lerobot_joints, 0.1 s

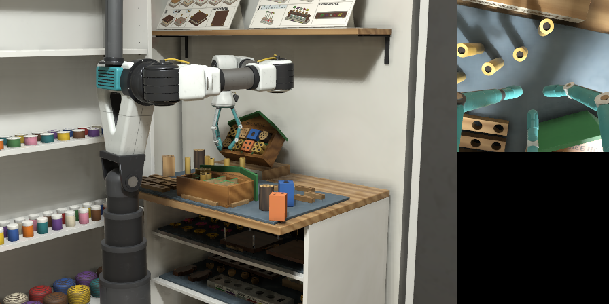R joints 94 11 -88 87 -88 93 -4, 471 104 981, -1 -1 -100, -17 -99 1, 32, tips 0 -23 200, 19 11 200, -19 11 200. Torso joints 356. Base. Camera -899 -1743 1370, 59 79 -18, 80 -60 0
{"j1.pos": 93.9, "j2.pos": 11.1, "j3.pos": -88.2, "j4.pos": 86.7, "j5.pos": -88.2, "j6.pos": 92.8, "j7.pos": -4.5, "grip.pos": 18, "thumb_x.pos": 0.0, "thumb_y.pos": -22.6, "thumb_z.pos": 199.6, "index_x.pos": 19.1, "index_y.pos": 11.2, "index_z.pos": 199.7, "middle_x.pos": -19.0, "middle_y.pos": 10.8, "middle_z.pos": 199.9, "t1.pos": 356.1, "forward.pos": 0.0, "left.pos": 0.0, "turn_left.pos": 0.0}

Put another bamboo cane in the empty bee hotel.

{"j1.pos": 92.7, "j2.pos": 5.6, "j3.pos": -89.2, "j4.pos": 75.5, "j5.pos": -90.1, "j6.pos": 91.0, "j7.pos": -10.3, "grip.pos": 18, "thumb_x.pos": 0.0, "thumb_y.pos": -22.8, "thumb_z.pos": 199.5, "index_x.pos": 19.2, "index_y.pos": 11.2, "index_z.pos": 199.7, "middle_x.pos": -19.1, "middle_y.pos": 10.8, "middle_z.pos": 199.9, "t1.pos": 356.1, "forward.pos": 0.0, "left.pos": 0.1, "turn_left.pos": 0.0}
